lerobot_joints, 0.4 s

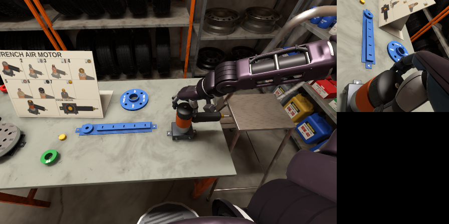R joints 131 61 -147 128 74 -28 29, 423 -171 171, -1 0 -100, 74 67 -1, 62, tips 13 2 105, 20 77 105, 5 77 105, -8 34 54, -18 33 49. Torso joints 719. Base. Camera 123 -24 583, 59 -17 -79, -28 -96 0
{"j1.pos": 130.6, "j2.pos": 60.7, "j3.pos": -147.2, "j4.pos": 128.4, "j5.pos": 73.9, "j6.pos": -28.4, "j7.pos": 29.2, "grip.pos": 77, "thumb_x.pos": 12.9, "thumb_y.pos": 1.7, "thumb_z.pos": 104.9, "index_x.pos": 19.7, "index_y.pos": 76.7, "index_z.pos": 105.4, "middle_x.pos": 4.9, "middle_y.pos": 76.6, "middle_z.pos": 105.5, "ring_x.pos": -8.2, "ring_y.pos": 33.7, "ring_z.pos": 53.6, "little_x.pos": -17.6, "little_y.pos": 32.7, "little_z.pos": 49.1, "t1.pos": 718.7, "forward.pos": 0.0, "left.pos": 0.0, "turn_left.pos": 0.0}

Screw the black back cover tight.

{"j1.pos": 111.8, "j2.pos": 64.1, "j3.pos": -124.1, "j4.pos": 114.3, "j5.pos": 118.1, "j6.pos": -43.0, "j7.pos": -43.4, "grip.pos": 77, "thumb_x.pos": 12.7, "thumb_y.pos": 1.8, "thumb_z.pos": 104.9, "index_x.pos": 19.6, "index_y.pos": 76.5, "index_z.pos": 105.4, "middle_x.pos": 4.4, "middle_y.pos": 76.6, "middle_z.pos": 105.5, "ring_x.pos": -8.2, "ring_y.pos": 33.7, "ring_z.pos": 55.3, "little_x.pos": -17.3, "little_y.pos": 32.7, "little_z.pos": 49.4, "t1.pos": 719.8, "forward.pos": -0.1, "left.pos": -0.1, "turn_left.pos": 0.0}
